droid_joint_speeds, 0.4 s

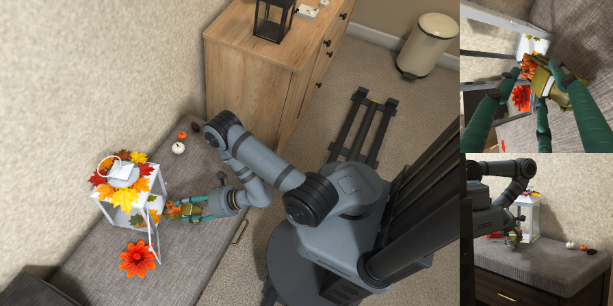R joints -54 69 82 148 109 121 -38, 512 180 92, 77 30 -56, 5 -91 -41, 61. Torso joints 532. Base. Camera 180 535 1152, 24 -50 -83, -88 -47 3

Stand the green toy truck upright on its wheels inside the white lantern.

[-0.21, -0.13, 0.01, -0.01, 0.24, 0.25, 0.19, 0.64, 0.000, 0.000, 0.000, 0.000]
